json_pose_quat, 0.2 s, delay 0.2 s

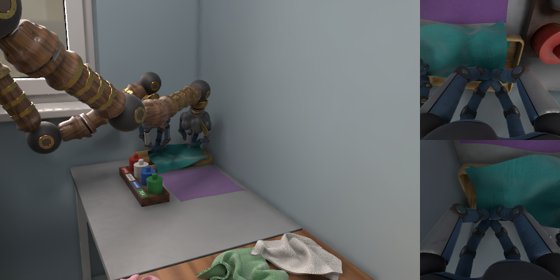R 877 154 866, 23 42 -88, -55 80 24, 8, tips 0 -15 175, 13 -2 174, -1 12 174, -12 0 173. L 711 189 863, 16 15 -97, -83 -51 -22, 6, tips 0 14 175, 12 2 175, -1 -11 174, -12 0 176. Base. Camera -47 -1023 1341, 63 72 -30, 76 -65 3
{"right": {"position": [0.877, 0.154, 0.866], "rotation": [0.173, -0.264, 0.932, 0.177], "gripper": 0.008, "thumb": [0.000, -0.015, 0.175], "index": [0.013, -0.002, 0.174], "middle": [-0.001, 0.012, 0.174], "ring": [-0.012, 0.000, 0.173]}, "left": {"position": [0.711, 0.189, 0.863], "rotation": [0.107, -0.869, 0.482, -0.036], "gripper": 0.006, "thumb": [0.000, 0.014, 0.175], "index": [0.012, 0.002, 0.175], "middle": [-0.001, -0.011, 0.174], "ring": [-0.012, 0.000, 0.176]}, "base": [0.000, 0.000, 0.000]}

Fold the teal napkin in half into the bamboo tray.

{"right": {"position": [0.882, 0.174, 0.855], "rotation": [0.187, -0.264, 0.924, 0.203], "gripper": 0.000, "thumb": [0.000, -0.014, 0.174], "index": [0.008, 0.000, 0.171], "middle": [0.000, 0.008, 0.171], "ring": [-0.008, 0.000, 0.171]}, "left": {"position": [0.716, 0.211, 0.854], "rotation": [0.133, -0.865, 0.483, -0.025], "gripper": 0.000, "thumb": [0.000, 0.011, 0.173], "index": [0.005, 0.000, 0.171], "middle": [0.000, -0.005, 0.171], "ring": [-0.004, 0.000, 0.171]}}
